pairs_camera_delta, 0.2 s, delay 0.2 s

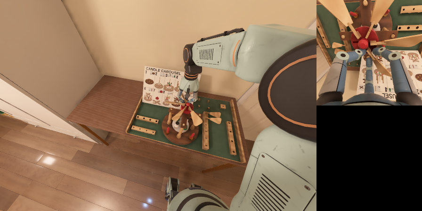R 157 -31 589, 6 66 75, -69 -52 51, 20, tips 0 -17 147, 15 9 147, -16 9 146. Base. Camera 743, 0 -59 -81

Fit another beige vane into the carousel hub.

position x=+10 y=-20 z=-27 rotation rx=+1.0 ry=+4.3 rz=+6.6 grip=-1 index index_x=+0 index_y=+0 index_z=+0 middle middle_x=+0 middle_y=+0 middle_z=+0 | base forward=+0 left=+0 turn_left=+0.0
